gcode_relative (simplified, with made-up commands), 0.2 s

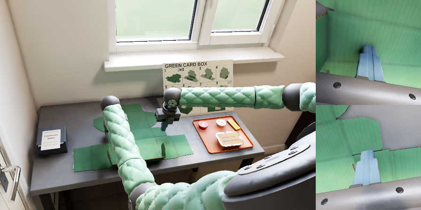R 799 -119 51, 12 6 -99, -27 -96 -9, 0. L 874 80 15, -2 -21 -98, -27 -94 21, 0. Base. Camera 60 447 926, 64 -45 -62, -51 -85 9

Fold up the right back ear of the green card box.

T1 G91 G1 X1.2 Y-0.8 Z-1.7 A0.0 B0.0 C0.0 S0.4
T2 G91 G1 X0.0 Y0.0 Z0.0 A0.0 B0.0 C0.0 S0.4
